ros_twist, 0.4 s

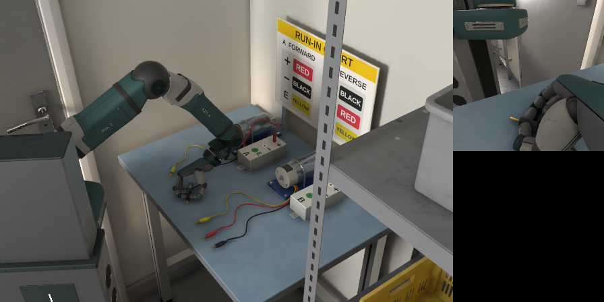R 198 -325 -2, -65 14 -74, 22 98 0, 1, tips 18 33 106, 19 54 108, 7 44 70. Base. Camera -991 -444 1074, 80 0 -60, -3 -100 -3

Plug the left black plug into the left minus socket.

twist: {linear: {x: 0.001, y: -0.002, z: 0.031}, angular: {x: -0.04, y: 0.00, z: -0.01}}
gripper: {position: 0.000}
thumb: {thumb_x: 0.000, thumb_y: 0.000, thumb_z: 0.000}
index: {index_x: 0.000, index_y: 0.000, index_z: 0.000}
middle: {middle_x: 0.000, middle_y: 0.001, middle_z: -0.011}
cmd_vel: {linear: {x: 0.000, y: 0.000}, angular: {z: 0.000}}
